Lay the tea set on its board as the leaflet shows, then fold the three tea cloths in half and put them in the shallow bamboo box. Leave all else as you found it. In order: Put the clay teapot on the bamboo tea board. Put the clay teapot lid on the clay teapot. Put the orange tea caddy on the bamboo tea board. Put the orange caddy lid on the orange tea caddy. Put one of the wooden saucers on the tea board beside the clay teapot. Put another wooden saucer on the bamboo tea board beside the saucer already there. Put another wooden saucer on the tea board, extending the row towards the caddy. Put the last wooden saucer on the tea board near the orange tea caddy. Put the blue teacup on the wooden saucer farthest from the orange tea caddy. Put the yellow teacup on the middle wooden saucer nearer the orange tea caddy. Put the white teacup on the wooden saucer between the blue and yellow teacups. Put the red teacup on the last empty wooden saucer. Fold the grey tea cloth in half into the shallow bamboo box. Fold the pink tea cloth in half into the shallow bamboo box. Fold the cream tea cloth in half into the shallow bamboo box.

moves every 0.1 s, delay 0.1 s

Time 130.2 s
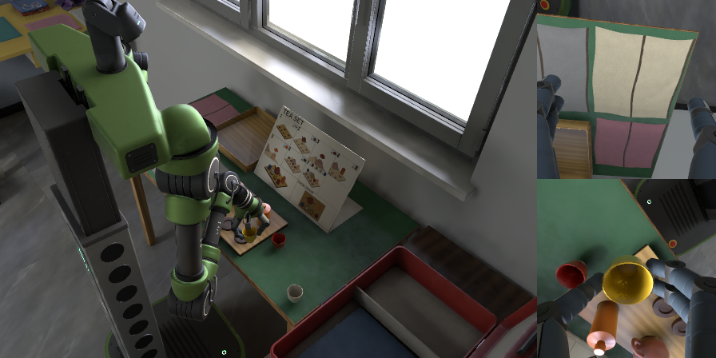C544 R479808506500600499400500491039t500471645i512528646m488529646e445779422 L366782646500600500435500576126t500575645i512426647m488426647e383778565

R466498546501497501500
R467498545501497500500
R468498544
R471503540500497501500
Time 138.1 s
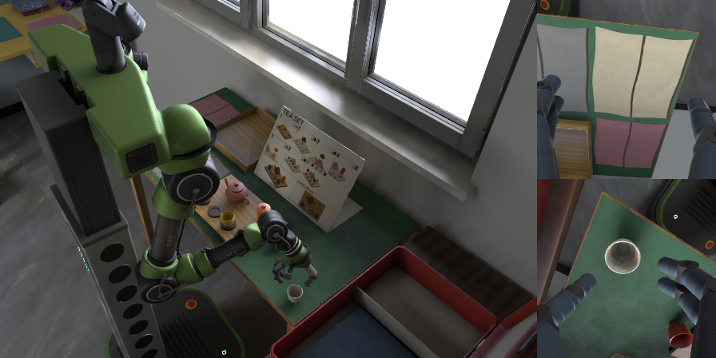C544 R516813461500600500404500526054t500464645i512535647m488536646e420777437 L366782646500600500435500576126t500575645i512426647m488426647e383778565

Rt500512500i500488500m500488500
Rt500502500i500498500m500498500
Rt500505499i500496499m500496499
Rt500500501i500499500m500499500
Rt500503500i500497500m500497500
Rt500502501
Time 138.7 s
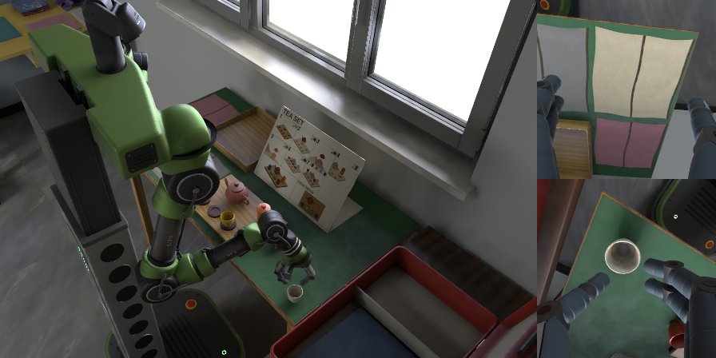C544 R516813461500600500404500526032t500475645i512525646m488525646e420777437 L366782646500600500435500576126t500575645i512426647m488426647e383778565

Rt500502500i500499500m500499500
Rt500505498i500496499m500496499
Rt500502500i500499500m500499500
Rt500504499i500497500m500497500
Rt500499501i500500501m500500501
Rt500498501
Rt500497501
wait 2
R500500498500501500500t500498500i500502500m500501500
R500501498500503500500t500496500i500504500m500504500
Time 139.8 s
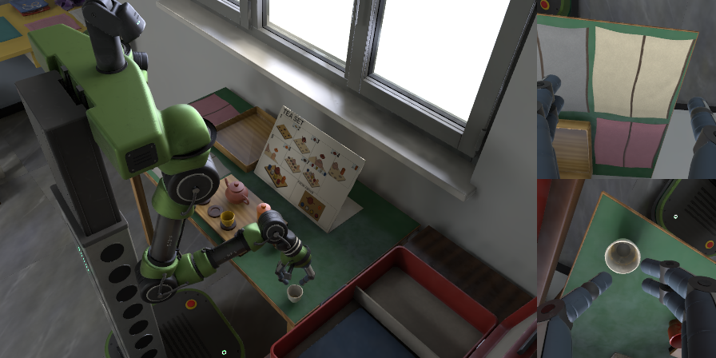C544 R516813461500600500404500526030t500476646i512523647m488523647e420777437 L366782646500600500435500576126t500575645i512426647m488426647e383778565

R500503498500505500500t500496500
R501505498500506500500t500497500i500503500
R501505498500506500500t500496500i500504500m500504500
R501505497500506500500
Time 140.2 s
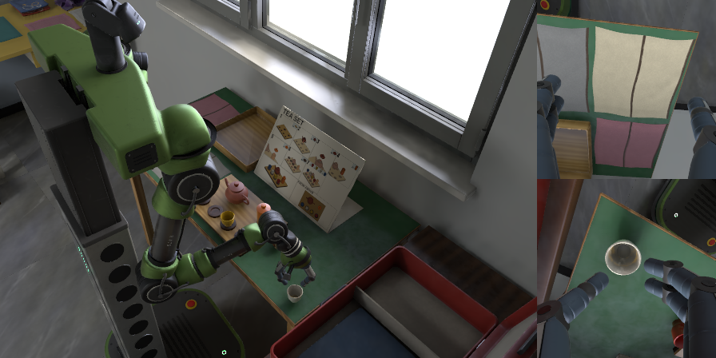C544 R516814461500600500405500531038t500472646i512527647m488527647e421777437 L366782646500600500435500576126t500575645i512426647m488426647e383778565

R500505497500507500500t500495500i500505500m500505500
R500506498500507500500t500497500
R501506498500507500500t500495500i500506500m500506500
R501505498500507500500t500497500i500503500m500503500
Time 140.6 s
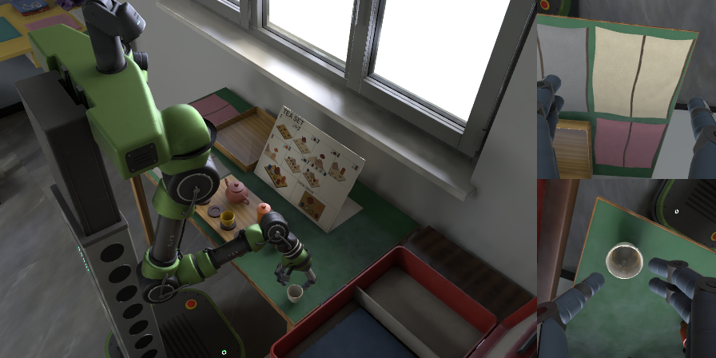C544 R516816460500600500408500539048t500467646i512532647m488532647e421777436 L366782646500600500435500576126t500575645i512426647m488426647e383778565

R501505498500507500500t500494500i500506500m500506500
R500506497500507500500t500496500i500503500m500503500
R500506498500506500500t500494500i500506500m500506500
R500507498500506500500
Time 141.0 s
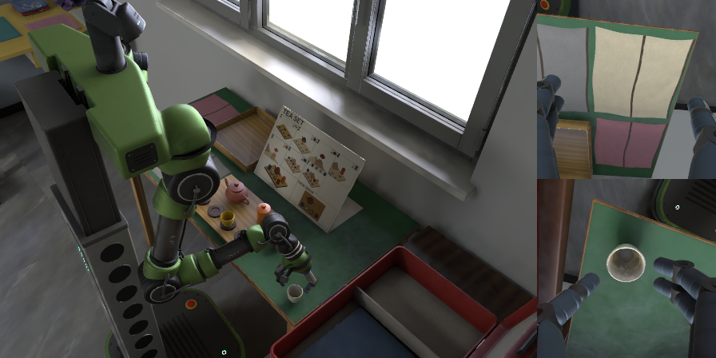C544 R516817460500600500411500545057t500462646i512537647m488537647e422777437 L366782646500600500435500576126t500575645i512426647m488426647e383778565

R501511498500505500500
R501516498
R500520498
R500521498
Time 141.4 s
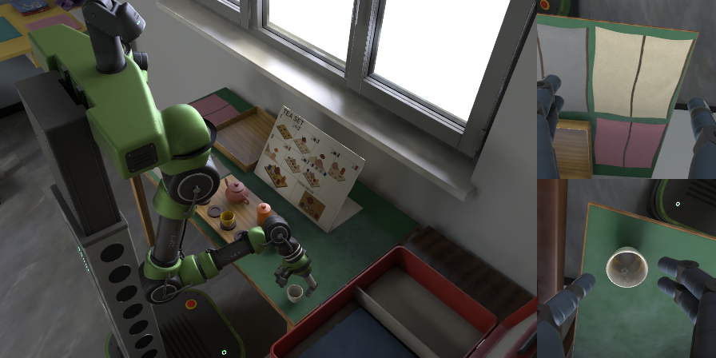C544 R517821460500600500413500550065t500458646i512541647m488540647e422778437 L366782646500600500435500576126t500575645i512426647m488426647e383778565

R499518499
R500512499
R500506499
hold
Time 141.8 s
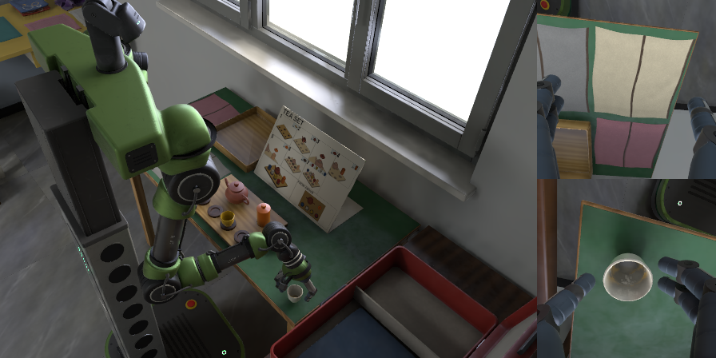C544 R517827460500600500414500550065t500458646i512541647m488541647e422777436 L366782646500600500435500576126t500575645i512426647m488426647e383778565

hold
hold
Rt500504500i500496500m500496500
Rt500512500i500488500m500488500
Rt500512500m500488500
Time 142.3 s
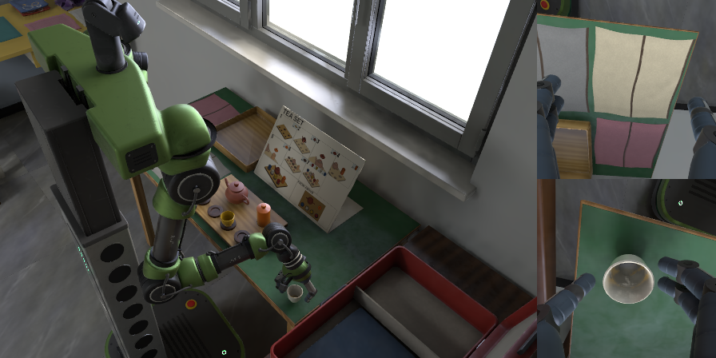C544 R517827460500600500414500550064t500459646i512540647m488540647e422777436 L366782646500600500435500576126t500575645i512426647m488426647e383778565

Rt500512500i500488500m500488500
Rt500503499i500497499m500497499
Rt500506499i500496499m500496499
Rt500509497i500494498m500493498
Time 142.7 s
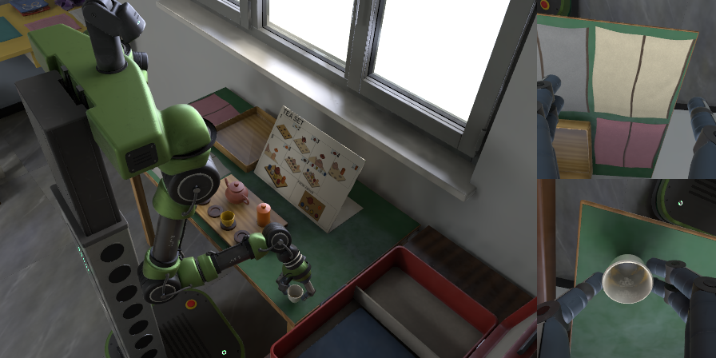C544 R517827460500600500414500550042t500470646i512529647m488529647e422777436 L366782646500600500435500576126t500575645i512426647m488426647e383778565

hold
Ri500492499m500492499
Rm500492498
hold
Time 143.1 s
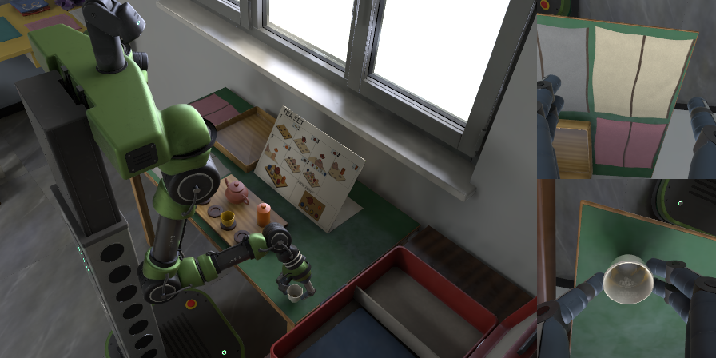C544 R517827460500600500414500550039t500472645i512528647m488529647e422777436 L366782646500600500435500576126t500575645i512426647m488426647e383778565

hold
R501490501
R503479504
R505464508
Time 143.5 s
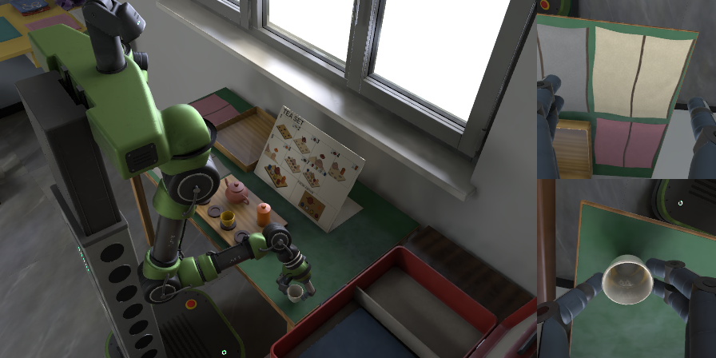C544 R517826460500600500414500550039t500471645i512528647m488528646e423778436 L366782646500600500435500576126t500575645i512426647m488426647e383778565

R503456513500499500500
R495457522500495500500
R484465532500490500500
R474477539501487500500
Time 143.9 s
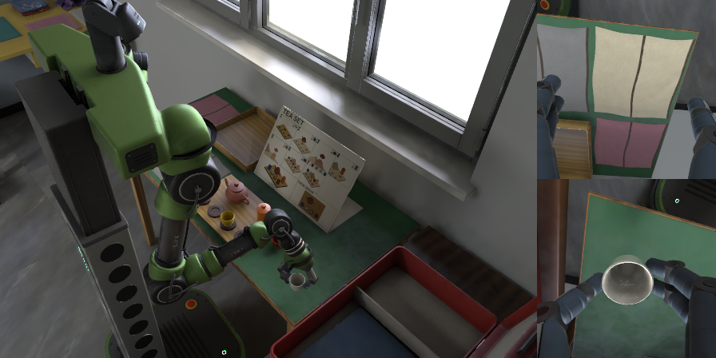C544 R517813465500600500412501548039t500471645i512528647m488528646e427779435 L366782646500600500435500576126t500575645i512426647m488426647e383778565

R468487543501485500500
R464493544501485501500
R463495545500485501500
R463496545501485501500
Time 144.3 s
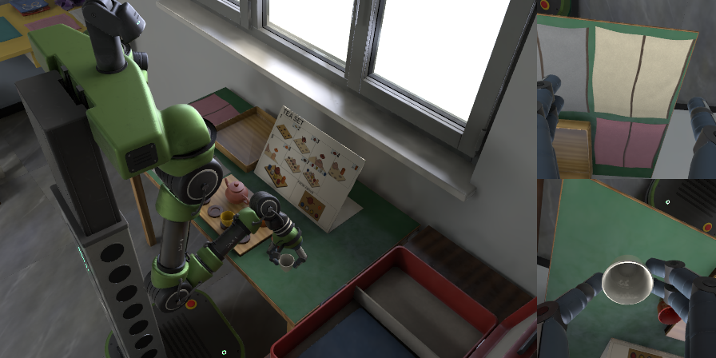C544 R507808479500600500406501533039t500471645i512528647m488528646e431778428 L366782646500600500435500576126t500575645i512426647m488426647e383778565

R464496545501485500500
R463496545501485501500
R463495544501485501500
R462496544501486501500
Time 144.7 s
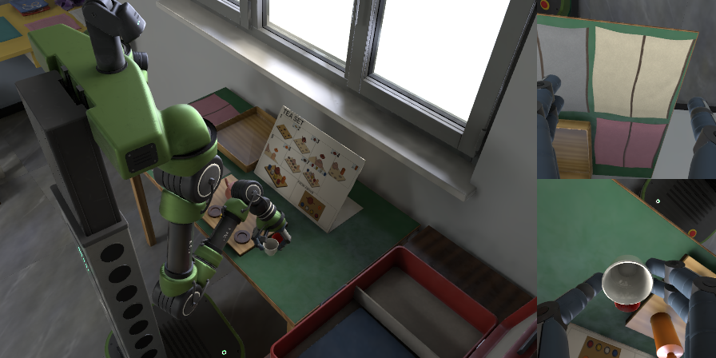C544 R495807494501600500401501517039t500471645i512528647m488528646e439779425 L366782646500600500435500576126t500575645i512426647m488426647e383778565

R461497543500487501500
R461498543500488500500
R460498542500489501500
R459498542501490501500
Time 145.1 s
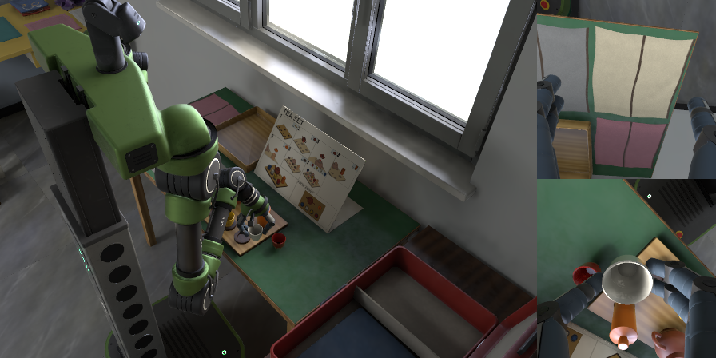C544 R482806508501600499400501502039t500471645i512528647m488528646e447781431 L366782646500600500435500576126t500575645i512426647m488426647e384778565

R459499541501490501500
R459499541501490501500
R460499541501490500500
R461499542500491501500
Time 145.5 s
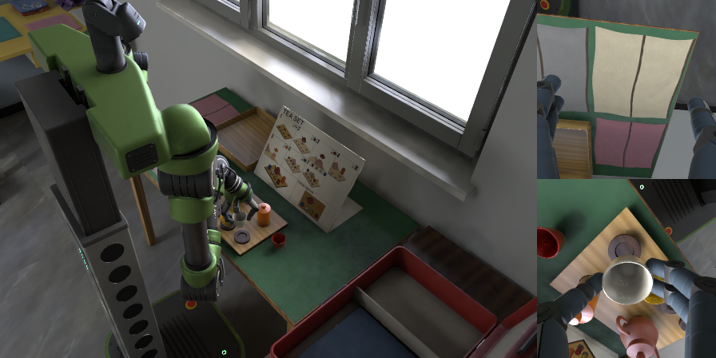C544 R470806520500600500400500492039t500471645i512528647m488528646e450782438 L366782646500600500435500576126t500575645i512426647m488426647e384778565

R462500543500493501500
R463501544500494501500
R464503544
R468508541501496500500
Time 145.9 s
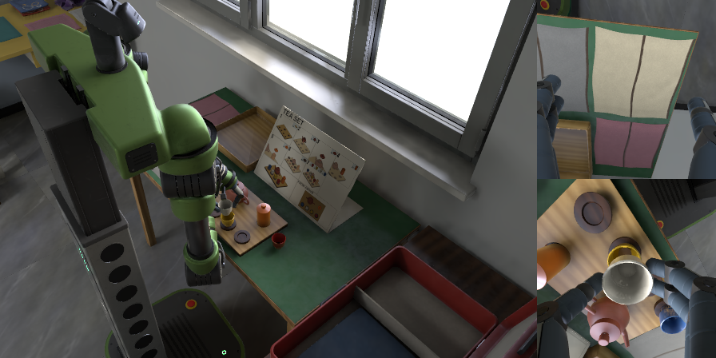C544 R456806536500600499402500482039t500471645i512528647m488528646e449782456 L366782646500600500435500576126t500575645i512426647m488426647e384778565

R473514536501497500500
R482522525
R490527514
R496524505
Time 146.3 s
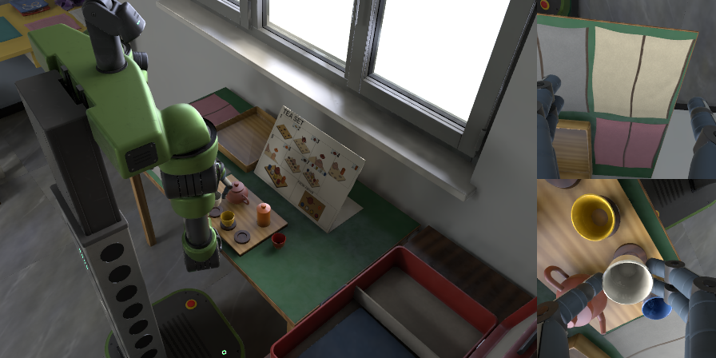C544 R448811547501600500402500479039t500471645i512528647m488528646e447781463 L366782646500600500435500576126t500575645i512426647m488426647e384778565

R499518500
R500509499
hold
R500501499
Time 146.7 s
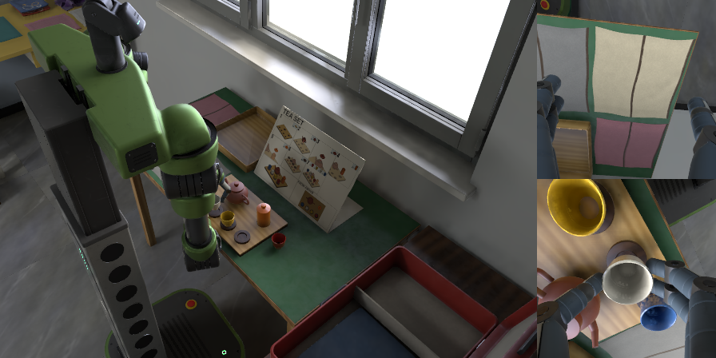C544 R447817548500600500402500479039t500471645i512528647m488528646e447781462 L366782646500600500435500576126t500575645i512426647m488426647e384778565

hold
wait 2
R500500499
R500502499
R500505499
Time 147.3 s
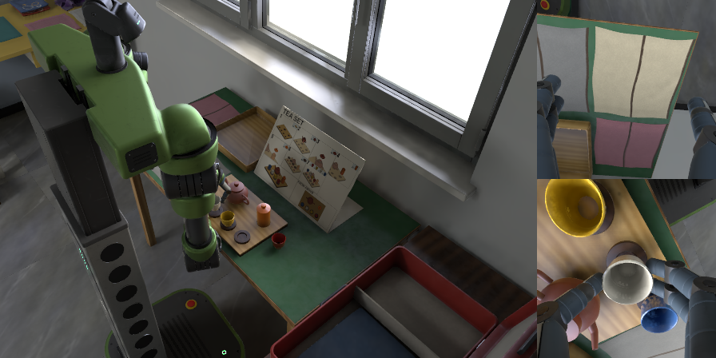C544 R447817548500600500402500479039t500471645i512528647m488528646e447781462 L366782646500600500435500576126t500575645i512426647m488426647e384778565

R500506499
R500506499
R500505499
R500504498
